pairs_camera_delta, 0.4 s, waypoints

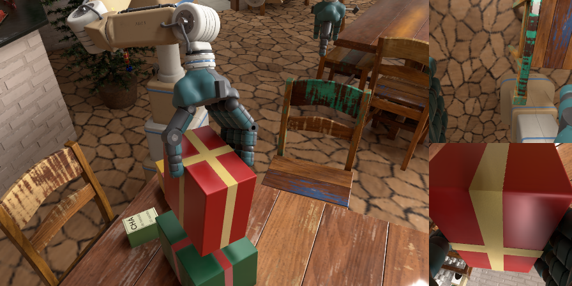R -10 31 703, 10 98 16, 87 -16 47, 112, tips 0 -76 181, 43 62 183, 14 62 183, -14 62 183, -43 62 183. L 485 -446 1514, 4 78 62, -31 60 -74, 156, tips 0 97 180, 43 -93 183, 14 -93 183, -14 -93 183, -43 -93 183. Camera 1636, -5 -79 -62

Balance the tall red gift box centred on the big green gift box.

R: position x=-21 y=+33 z=+36 rotation rx=+1.5 ry=+0.6 rz=+0.2 grip=-14 thumb thumb_x=+0 thumb_y=+6 thumb_z=+1 index index_x=+0 index_y=-5 index_z=+0 middle middle_x=+0 middle_y=-4 middle_z=+0 ring ring_x=+0 ring_y=-3 ring_z=+0 little little_x=+0 little_y=-3 little_z=+0 | L: position x=+1 y=+1 z=+0 rotation rx=+0.0 ry=+0.1 rz=-0.1
